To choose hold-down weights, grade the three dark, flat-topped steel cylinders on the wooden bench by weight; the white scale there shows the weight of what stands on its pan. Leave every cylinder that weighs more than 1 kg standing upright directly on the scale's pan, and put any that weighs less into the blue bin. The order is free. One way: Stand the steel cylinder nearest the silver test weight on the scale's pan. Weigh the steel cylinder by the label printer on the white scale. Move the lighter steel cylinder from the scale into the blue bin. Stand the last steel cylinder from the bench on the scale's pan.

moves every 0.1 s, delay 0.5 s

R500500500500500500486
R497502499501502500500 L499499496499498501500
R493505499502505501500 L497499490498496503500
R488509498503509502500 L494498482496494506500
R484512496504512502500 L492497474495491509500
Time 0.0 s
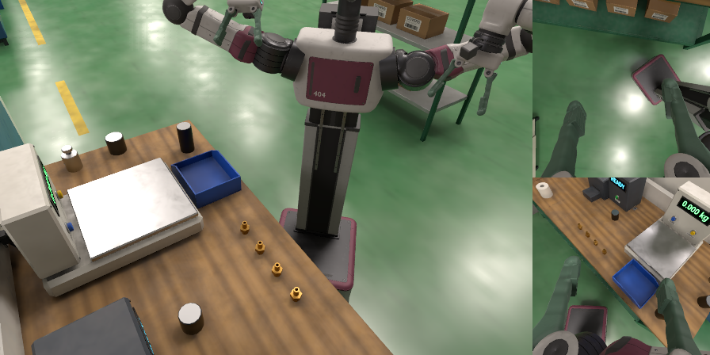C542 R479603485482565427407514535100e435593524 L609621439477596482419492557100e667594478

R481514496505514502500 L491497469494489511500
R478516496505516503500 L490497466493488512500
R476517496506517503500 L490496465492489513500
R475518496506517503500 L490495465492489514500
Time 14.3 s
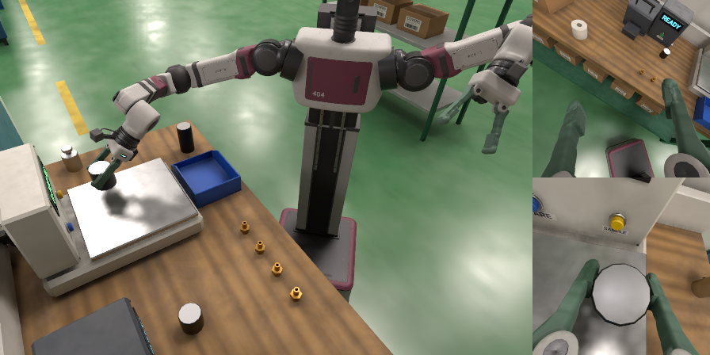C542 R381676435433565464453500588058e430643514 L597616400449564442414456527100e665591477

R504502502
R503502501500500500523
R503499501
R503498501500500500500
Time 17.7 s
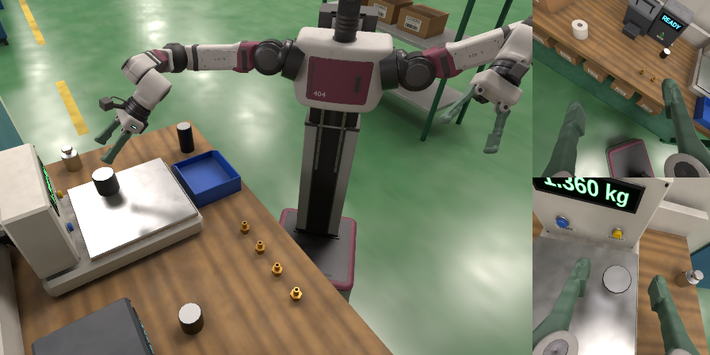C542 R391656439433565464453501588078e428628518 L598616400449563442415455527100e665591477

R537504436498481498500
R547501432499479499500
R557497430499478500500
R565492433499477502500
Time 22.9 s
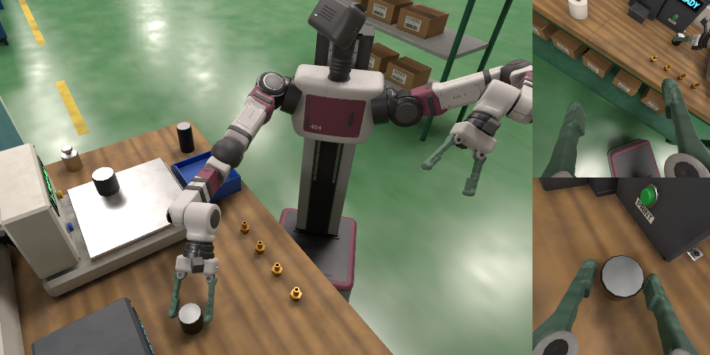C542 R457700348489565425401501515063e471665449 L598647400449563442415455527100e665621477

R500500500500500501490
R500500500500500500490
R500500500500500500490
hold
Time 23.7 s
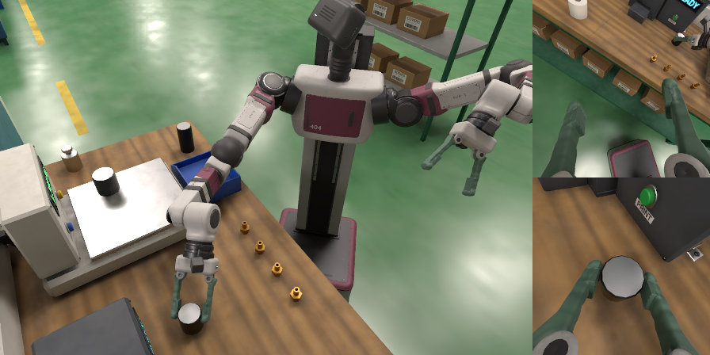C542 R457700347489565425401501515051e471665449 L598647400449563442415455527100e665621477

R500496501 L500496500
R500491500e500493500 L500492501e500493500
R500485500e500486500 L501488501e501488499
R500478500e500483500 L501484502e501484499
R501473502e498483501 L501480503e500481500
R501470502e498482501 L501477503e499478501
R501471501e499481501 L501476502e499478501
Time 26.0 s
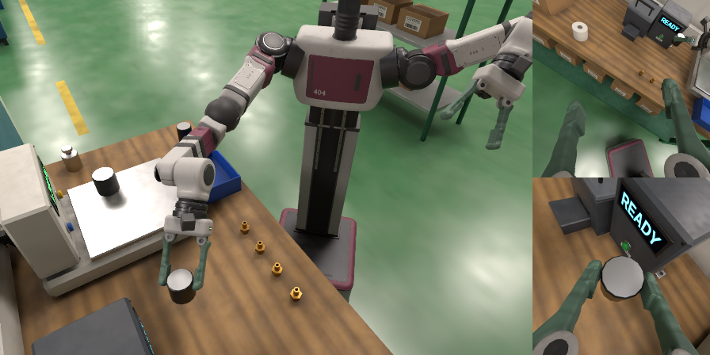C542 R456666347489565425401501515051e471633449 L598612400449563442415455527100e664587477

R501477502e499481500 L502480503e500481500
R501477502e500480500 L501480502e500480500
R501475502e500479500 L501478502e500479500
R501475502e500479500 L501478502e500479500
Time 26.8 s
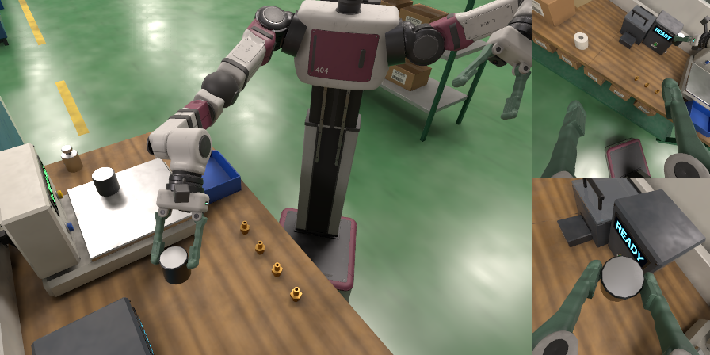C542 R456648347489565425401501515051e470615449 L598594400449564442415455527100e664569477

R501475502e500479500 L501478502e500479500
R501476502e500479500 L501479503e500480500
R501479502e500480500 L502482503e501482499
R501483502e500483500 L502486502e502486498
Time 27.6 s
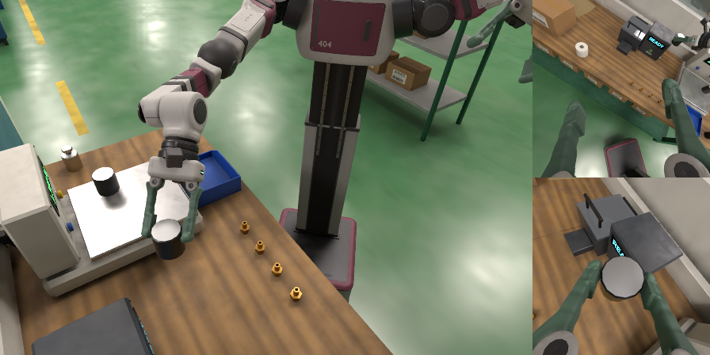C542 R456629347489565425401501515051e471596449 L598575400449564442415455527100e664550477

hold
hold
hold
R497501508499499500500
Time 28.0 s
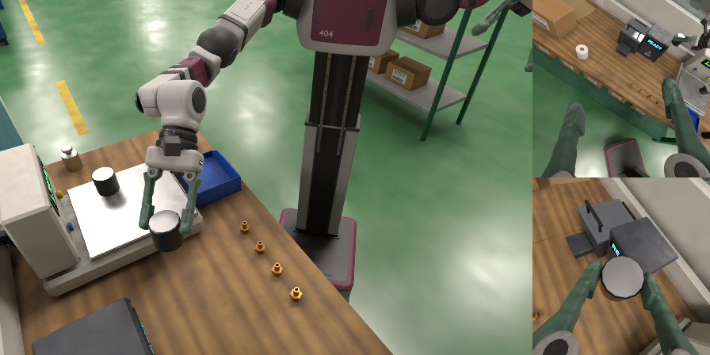C542 R456625347489565425401501515051e471591449 L598571400449563442415455527100e665545477

R493508514
R487516523500498500500
R484520531
R483523539
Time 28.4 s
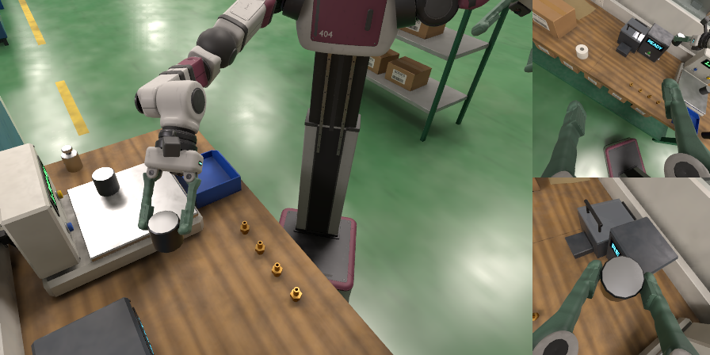C542 R456625347489565425401501515051e471590449 L598571399449564442415455527100e665546477

R484523543 L501498504
R485523544
R486523545
R487522545499501500500 L502499502
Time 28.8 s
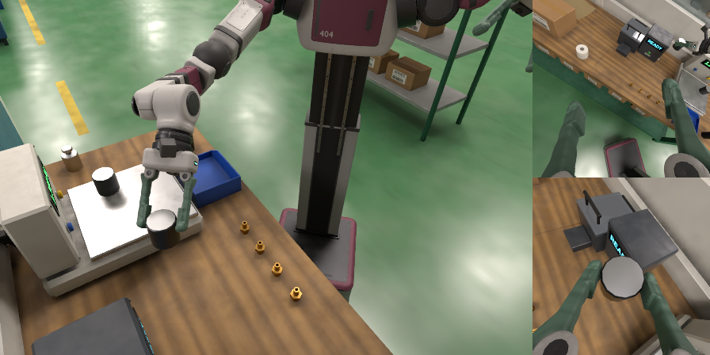C542 R452631354491565424401501513051e466600454 L598571399449563442415455527100e665545477

R487522545499502500500
R487523546500502500500
R487522546500502500500
R488522547500503500500
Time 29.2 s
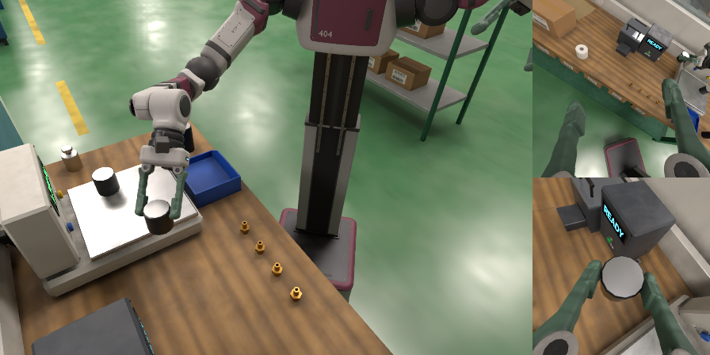C542 R445642372491565424401501513051e457616470 L598571400449564442415455527100e665546477

R489522547500503500500
R489522545500503500500
R490522542500503501500
R492522535
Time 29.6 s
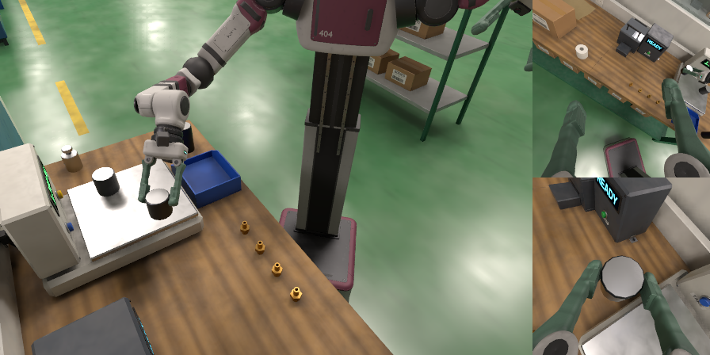C542 R438653391489564424401501515051e451626490 L598571400449564442415455527100e665546477

R494521526500502501500
R497519514
R500515505
R501507501
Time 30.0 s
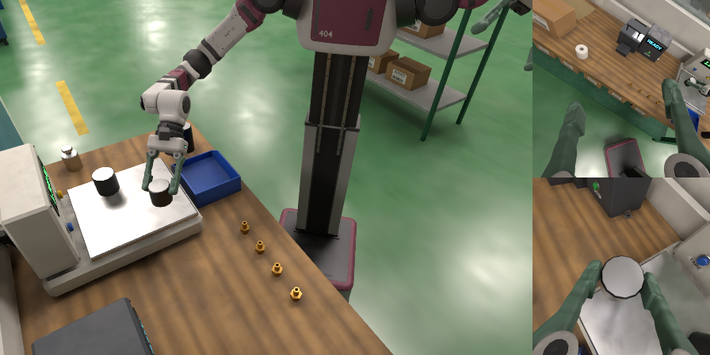C542 R433664411486564425402501519051e447629510 L598571400449563442415455527100e665545477

hold
hold
hold
R501496502
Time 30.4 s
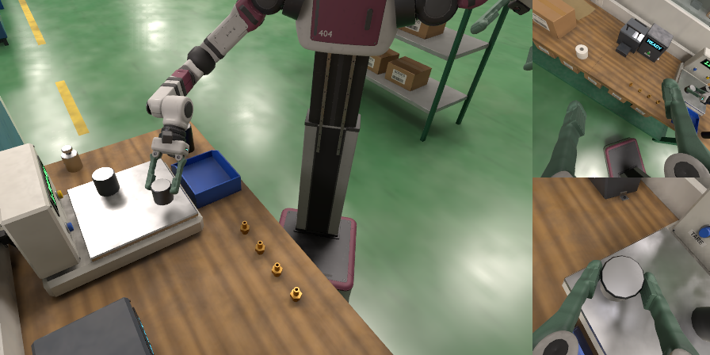C542 R431674420483564425402500522051e449631520 L597571400449563442415455527100e665545477

hold
R502500502500500500500 L502500501
R503505502
R503508503
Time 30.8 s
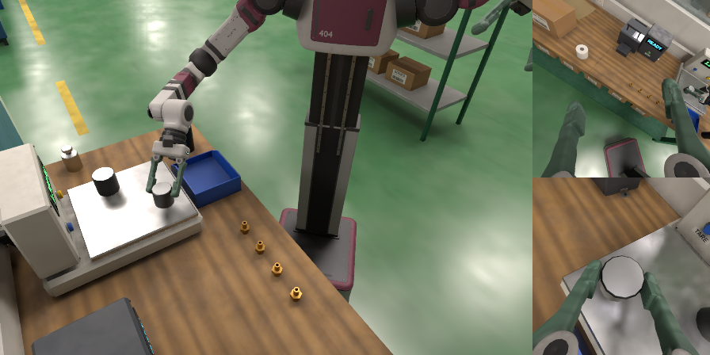C542 R431676420483564425402500522051e450632520 L598571400449564442415455527100e665546477

R502508503500500500500
R502505502
R501503502
R501503501500500500522
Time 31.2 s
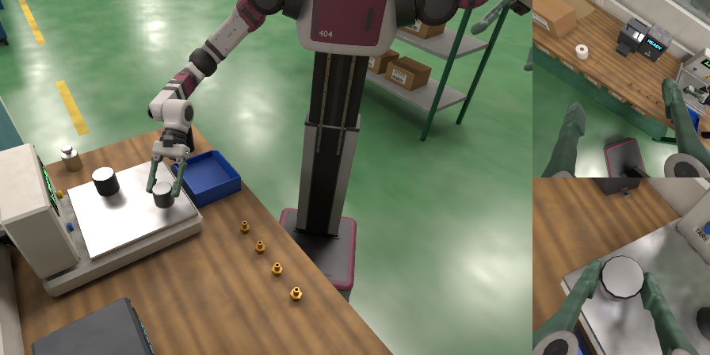C542 R431676420483565425402500522051e450632520 L598571400449564442415455527100e665546477

hold
hold
hold
hold
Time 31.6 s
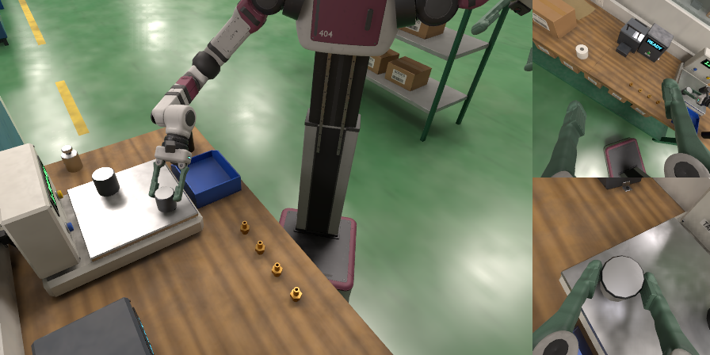C542 R431681421483565426402500522051e452634520 L598571400449563442415455527100e665546477

hold
hold
hold
hold
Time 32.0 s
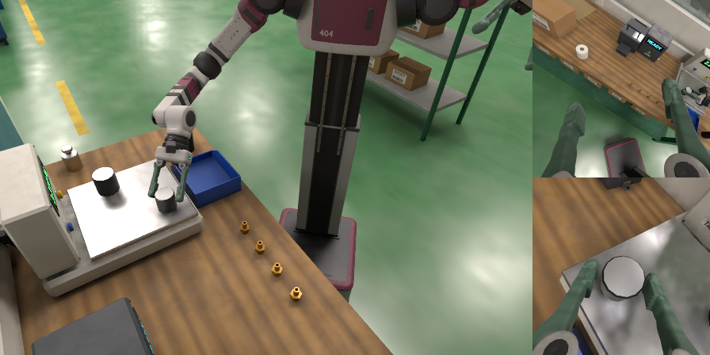C542 R432681421483565425402500522064e452634519 L598571400449563442415455527100e665546477

hold
R500500500500500500460
R500500500500500500460
R500500500500500500460
hold
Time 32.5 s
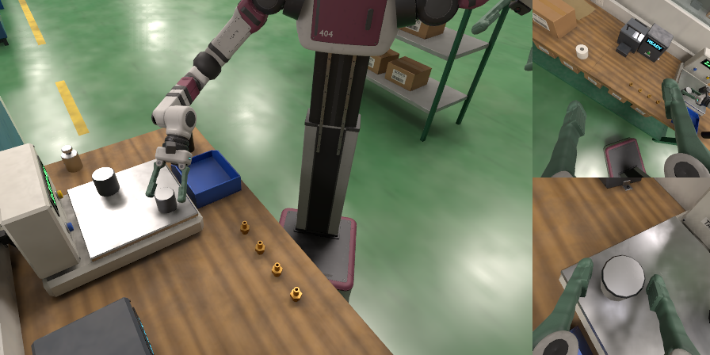C542 R431681421483565426402500522073e452634519 L598571400449563442415455527100e665546477

R500499500500500500460
R500499500500500500460
R500499500500500500460
R500499500500500500490
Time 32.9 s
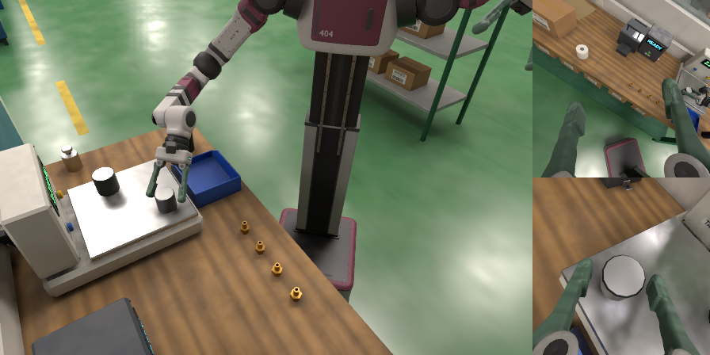C542 R432681421483565426402500522070e452634519 L598571400449563442415455527100e665546477

R500499500500500500490
R500499500500500500490
hold
hold
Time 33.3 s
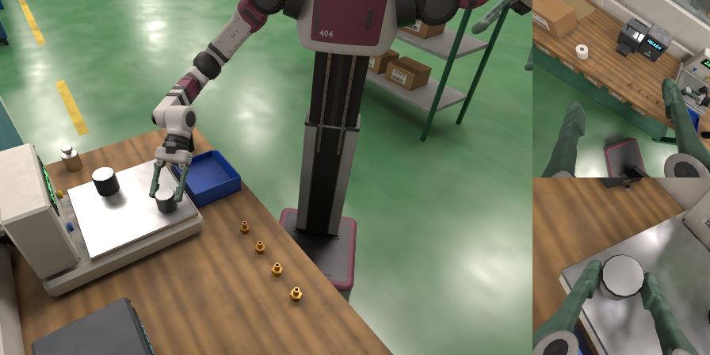C542 R431681421483565426402500522051e452634519 L598571400449563442415455527100e665546477

hold
hold
hold
hold
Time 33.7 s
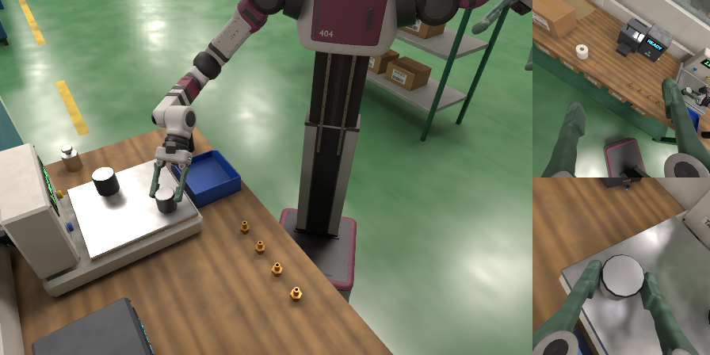C542 R431681421483565426402500522051e452634519 L598571400449563442415455527100e665546477

hold
R500498500
hold
hold
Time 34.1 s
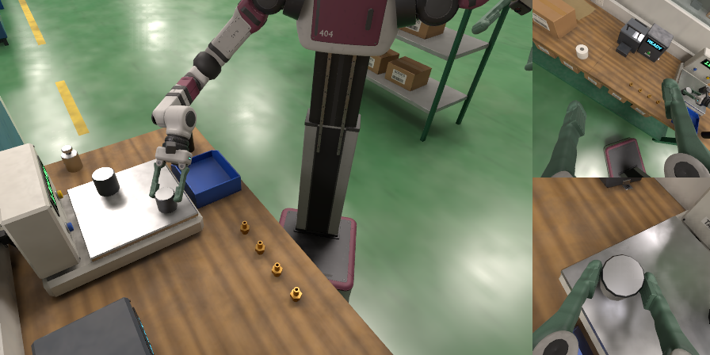C542 R431681421483565426402500522051e452634519 L598571400449563442415455527100e665546477

hold
R500493499
R500487499
R503481504499499500500
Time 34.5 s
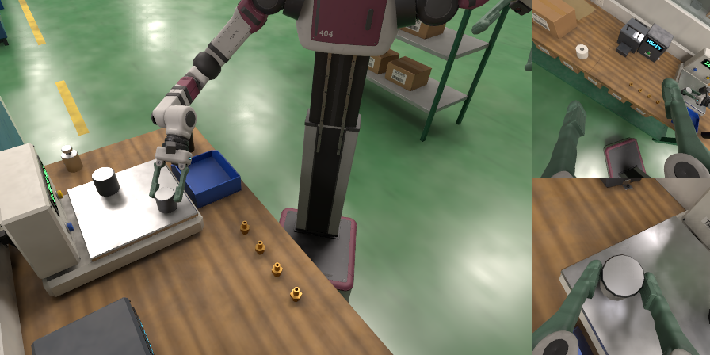C542 R431681421483565426402500522051e452634519 L598571400449563442415455527100e665546477

R507478513499498500500
R513483524499497500500
R517489533499495500500
R520494541499494500500
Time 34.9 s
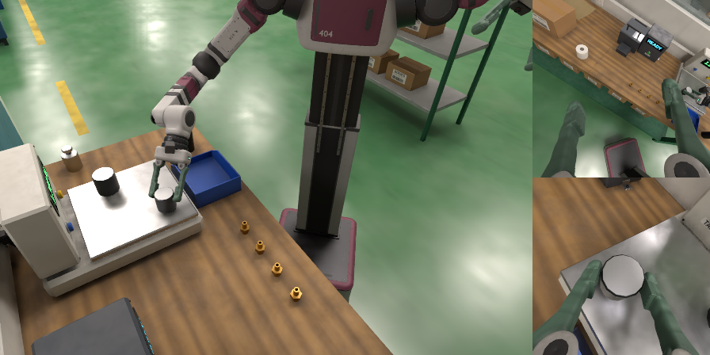C542 R431680420483565426402500522051e452634519 L598571400449563442415455527100e665546477

R523498545500494500500
R524501546500494500500
R524503545499494500500
R523505544499494500500
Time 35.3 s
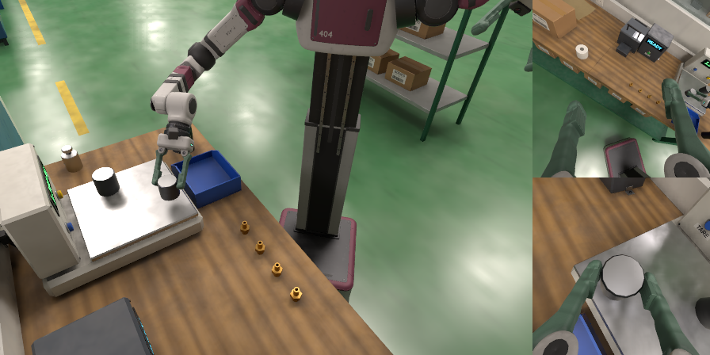C542 R435674427486565425402500519051e448630526 L598571400449564442415455527100e665546477

R522507541500496500500
R517510532500498500500
R511512521
R505512509500499500500
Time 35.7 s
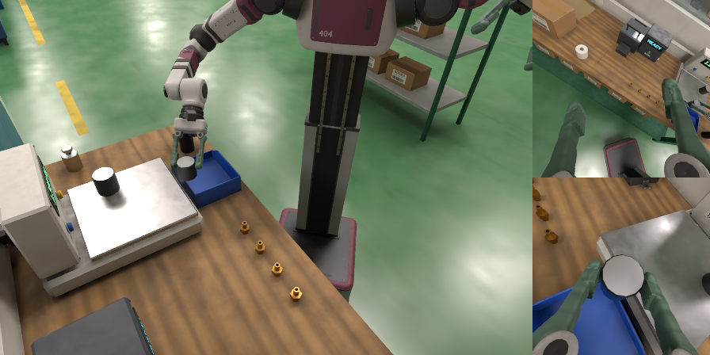C542 R444674447493565424400500510051e448623544 L598571400449563442415455527100e665546477

R501510502
R500505499
hold
hold
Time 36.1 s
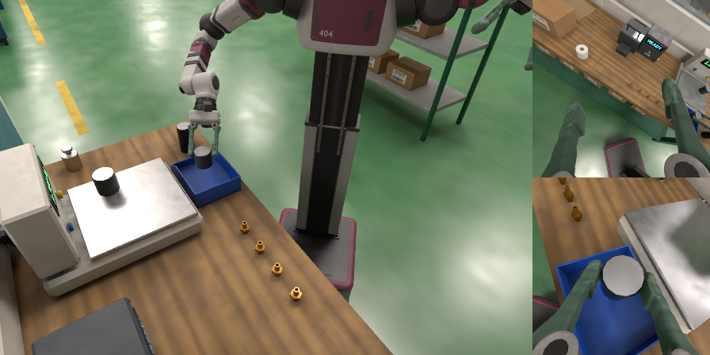C542 R452678462497565424400500505051e454619558 L598571400449563442415455527100e665546477

hold
hold
hold
hold
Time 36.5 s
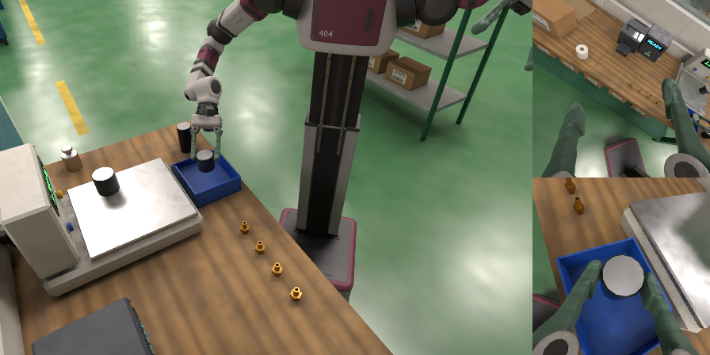C542 R452682463497565424400500504051e460624560 L598571400449563442415455527100e665546477

R501498502
hold
hold
hold
R502504501
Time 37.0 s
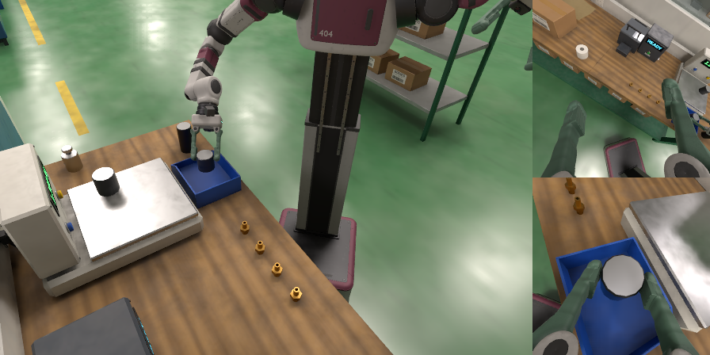C542 R452682463497565424400500504051e460624560 L598571400449563442415455527100e665546477

R502511500
R501515500
R501516501
R501515501499501500500
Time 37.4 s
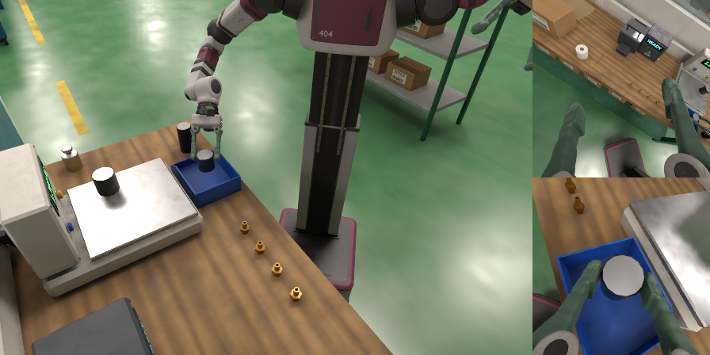C542 R452682463497565424400500504051e460624560 L598571400449563442415455527100e665546477

R501513502
R501511502
R501510501
R501508501
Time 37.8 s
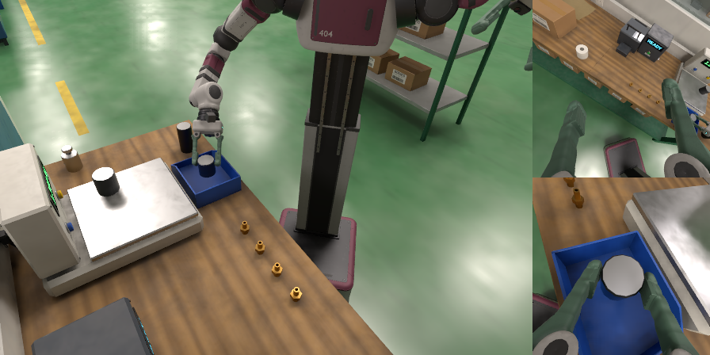C542 R453688463497565424400500504051e465629559 L598571400449563442415455527100e665546477

R501506501
R500504501
R501504500500500501522
R501502501
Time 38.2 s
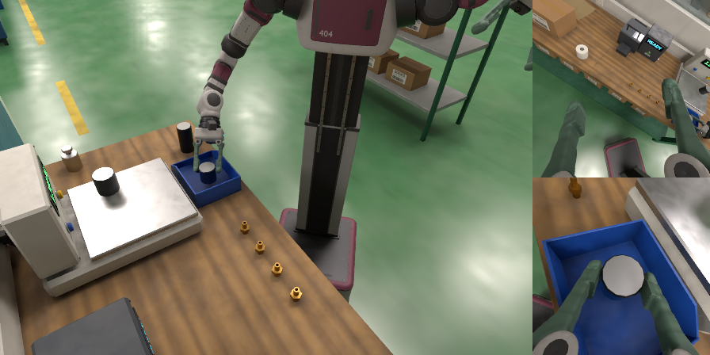C542 R453695463497565424400501505051e471634557 L598571400449563442415455527100e665546477

hold
hold
hold
hold
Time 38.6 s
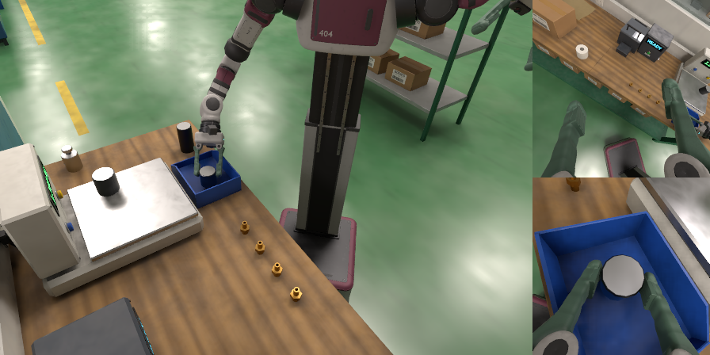C542 R453698463497565424400500505051e474637555 L598571400449563442415455527100e665546477

hold
R500500500
hold
hold
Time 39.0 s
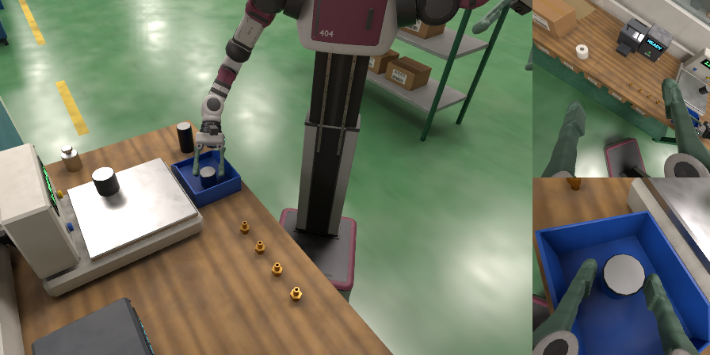C542 R453699463496565424400500505068e474637555 L598571400449563442415455527100e665546477

hold
hold
R499500499
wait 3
R501496501
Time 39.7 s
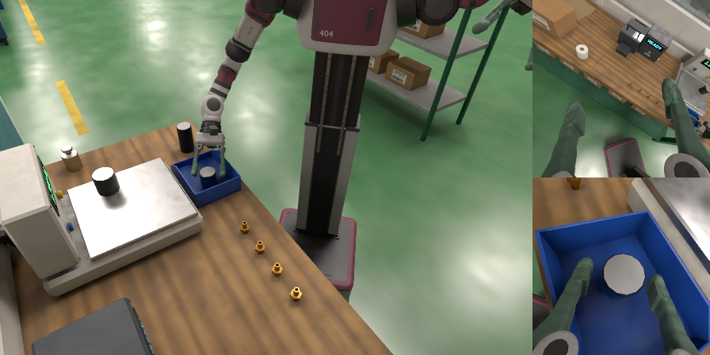C542 R453699463496565424400500505073e474637555 L598571400449563442415455527100e665546477

R501491503
R499484506
R496478510500499499500
R491474516500497498500
R486474522500496498500
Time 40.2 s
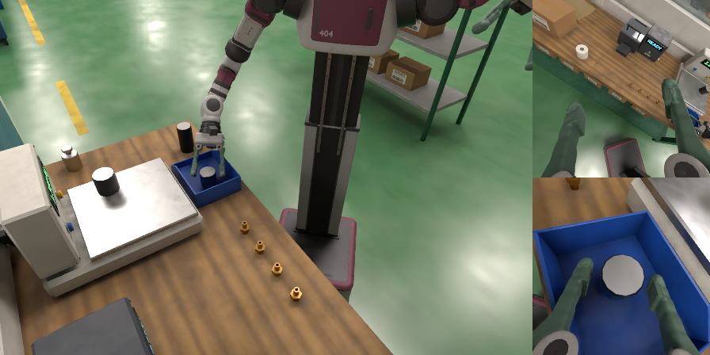C542 R453699463496565424400500505073e474637555 L598571400449563442415455527100e665546477

R483477528501496498500
R480482532501495498500
R479485535501494499500
R479487537500495500503
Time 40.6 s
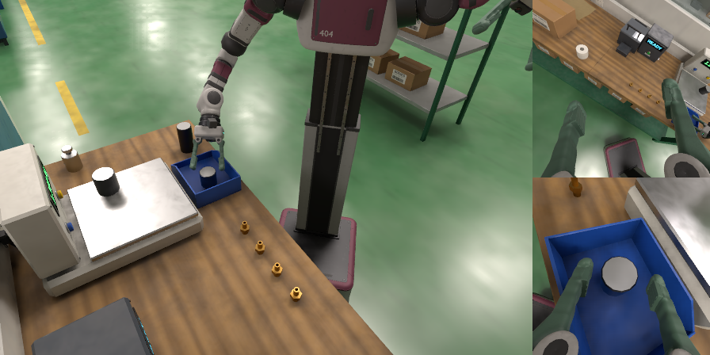C542 R452692466497565424400500504073e470632559 L598571400449563442415455527100e665546477

R478488539499496500500
R478489542499496500500
R479491544499498501500
R482493543498499502500
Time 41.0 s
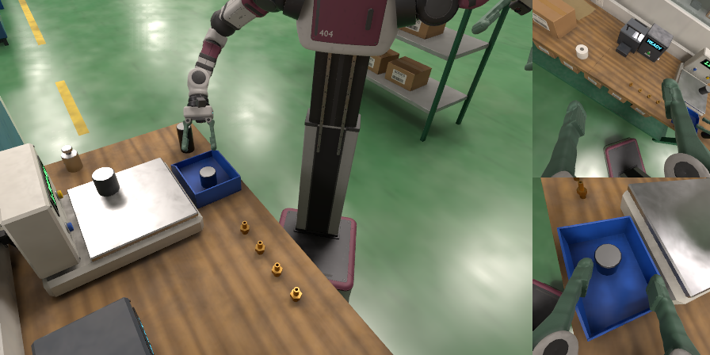C542 R445682478505566425400504497073e462617568 L598571400449563442415455527100e665546477

R485496539498501503500
R489499533498502503500
R493500525498502502500
R495500517
